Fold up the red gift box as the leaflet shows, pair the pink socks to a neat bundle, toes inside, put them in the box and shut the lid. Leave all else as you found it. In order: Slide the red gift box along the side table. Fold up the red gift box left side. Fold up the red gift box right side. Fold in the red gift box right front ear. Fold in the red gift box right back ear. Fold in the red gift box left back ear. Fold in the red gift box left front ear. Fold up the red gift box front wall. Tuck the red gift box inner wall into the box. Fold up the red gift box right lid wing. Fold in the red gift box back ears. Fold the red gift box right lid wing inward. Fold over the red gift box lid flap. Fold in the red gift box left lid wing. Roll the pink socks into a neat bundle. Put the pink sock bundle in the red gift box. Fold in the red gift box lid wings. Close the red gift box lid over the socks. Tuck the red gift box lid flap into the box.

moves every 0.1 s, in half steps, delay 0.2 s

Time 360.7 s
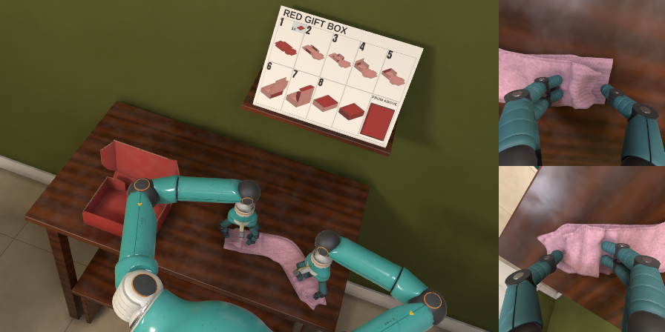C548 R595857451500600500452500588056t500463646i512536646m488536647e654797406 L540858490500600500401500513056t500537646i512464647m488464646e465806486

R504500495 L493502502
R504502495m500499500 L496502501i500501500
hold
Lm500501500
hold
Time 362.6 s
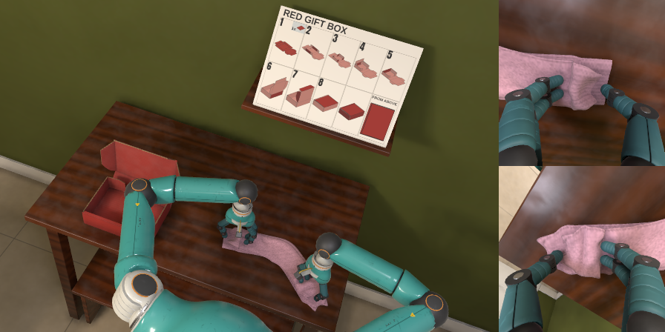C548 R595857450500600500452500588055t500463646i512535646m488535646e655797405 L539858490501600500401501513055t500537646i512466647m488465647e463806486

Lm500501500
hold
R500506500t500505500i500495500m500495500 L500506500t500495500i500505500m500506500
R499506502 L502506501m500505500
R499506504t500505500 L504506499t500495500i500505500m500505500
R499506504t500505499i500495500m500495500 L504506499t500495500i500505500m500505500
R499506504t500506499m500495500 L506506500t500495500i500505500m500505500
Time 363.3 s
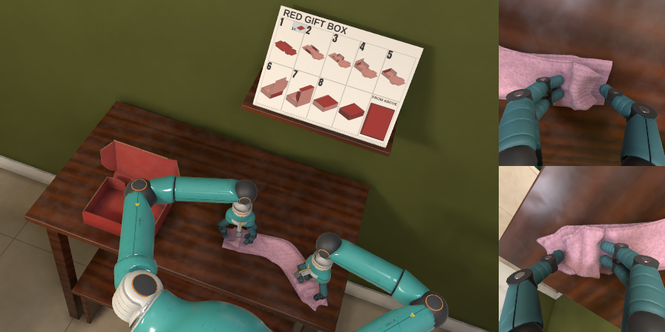C548 R595857450500600501452500588050t500466646i512534646m488534646e655797405 L539858490501600500401501513050t500534646i512467647m488467647e463806486

R498506506t500505500i500496500 L506506500t500495500i500505500m500505500
R498506506t500504500i500496500m500496500 L504506499t500495500i500505500m500505500
R499506504t500504500i500496500m500496500 L504506499t500495500i500505500m500505500
R499506504t500505500i500496500m500496500 L504506499t500495500i500505500m500505500
R498506506 L504506499t500495500i500505500m500505500
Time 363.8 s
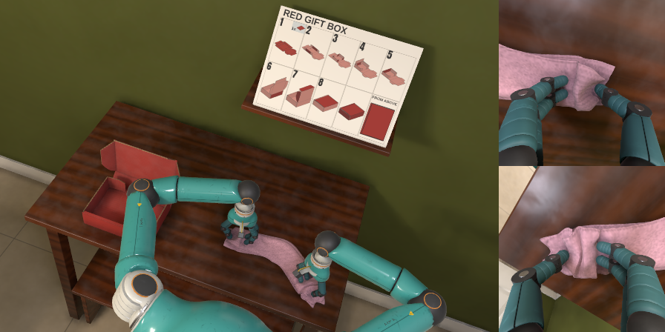C548 R595857451500600500452500588038t500473645i512529646m488528646e654797406 L541858489501600500401501513038t500527646i512473647m488472647e465806486

R498506506t500504501i500496501m500496501 L504506501t500495500i500505500m500505500
R498506506t500504500i500497501m500497501 L506508502t500495500i500505500m500505500
R498506506t500505500i500497501m500497501 L506508500t500495500m500505500
R498506506t500506500i500496501m500496501 L504506499t500495500i500504500m500505500
R498506506t500505500i500496501m500496501 L504506501t500495500i500504501
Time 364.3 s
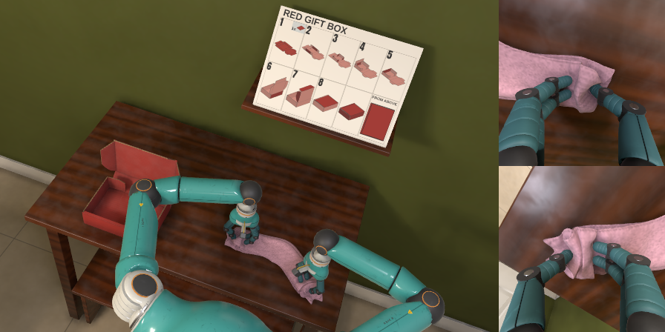C548 R594857452500600500452500587027t500479646i512523646m488523646e653797408 L542858489501600500401501513024t500520646i512479646m488478646e467807486

R496508505t500505500i500496501m500496501 L504506499t500495500m500504501
R498508506t500506500i500495500m500495500 L504506499t500495500i500504501m500504501
R498506506i500495500m500495500 L506508500t500494500i500505500m500505500
R499506504t500506500i500496500m500496500 L506508500t500494500i500505500m500505500
R499506504t500506499i500496500m500496500 L504506501t500494500i500505500m500505500
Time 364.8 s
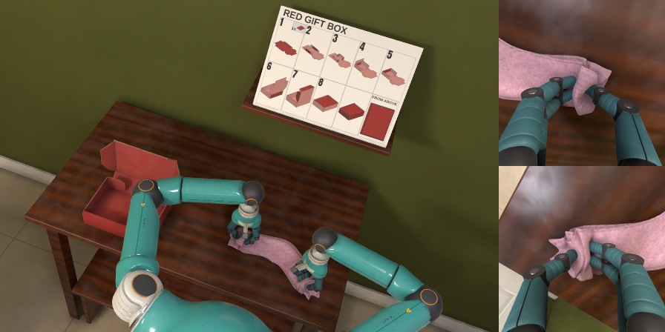C548 R593857454500600500452500588013t500486646i512517646m488517646e653798409 L544858489501600500401501513012t500513646i512484647m488484647e468807487

R499506504t500506499i500496500m500496500 L504506501t500493499m500505500
Rt500507499i500496500m500496500 Lt500498499i500505500m500505500
Rt500501499i500496500m500496500 Li500506500m500506500
Rt500501499i500495500m500495500 L500506500m500506499
Rm500499500 Li500502499m500507499
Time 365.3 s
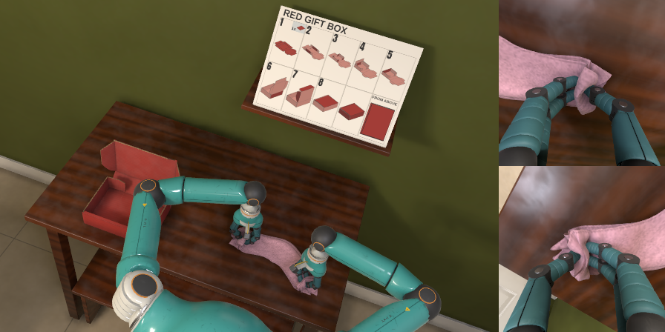C548 R593857455500600500452500588005t500491646i512513646m488513646e652798410 L545858489500600500401500513004t500510647i512488647m488488647e470807487

Ri500495500 Lt500489496i500506497m500507497
Ri500497500 Lt500477489i500515493m500515493
Rt500514494i500491496m500490497 Lt500468480i500524488m500523487
Rt500525486i500482491m500481492 Lt500467478i500526486m500526486
Rt500532479i500475487m500474487
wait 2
